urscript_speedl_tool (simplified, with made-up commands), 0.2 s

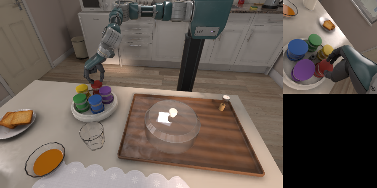R -231 407 610, -1 100 1, -97 -1 -24, 26, tips 15 26 124, 23 68 125, 6 67 125, -10 40 66, -21 39 60. Base. Camera 529, -1 63 77, 100 2 0

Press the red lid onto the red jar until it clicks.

speedl(in_tool([-0.008, 0.006, 0.063, 0.00, 0.00, 0.00]), a=5)
rq_move(184)
set_thumb([0.000, 0.000, 0.000])
set_index([0.000, 0.000, 0.000])
set_middle([0.000, 0.000, 0.000])
set_ring([0.000, 0.000, 0.000])
set_little([0.000, 0.000, 0.000])
set_base([0.000, 0.000, 0.00])
